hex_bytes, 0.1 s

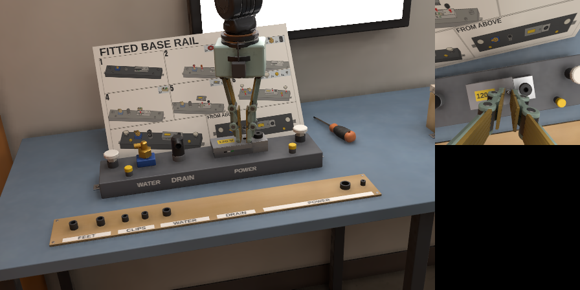R 31 576 1222, 0 100 1, 99 1 -14, 13. Base. Camera 677, -3 45 89, 100 6 0

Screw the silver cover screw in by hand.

80180E8008027FF636ED4800800800
